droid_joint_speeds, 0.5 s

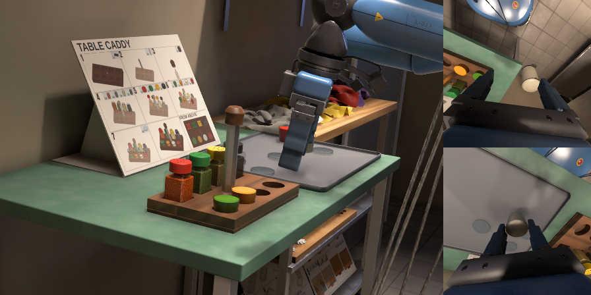R joints 21 -13 106 4 -88 -44, 362 -304 92, 11 4 -99, -40 92 -1, 45. L joints 6 -33 134 0 -91 1, 267 238 175, 17 3 -98, -12 99 0, 94. Torso joints 830. Base. Camera 46 1284 422, 30 -93 -23, -94 -32 8

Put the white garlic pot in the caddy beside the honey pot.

[-0.98, 0.02, -0.01, -0.09, 0.06, 0.87, 0.55, 0.00, 0.00, 0.00, 0.00, 0.00, 0.00, 0.00, 0.000, 0.000, 0.000, 0.000]
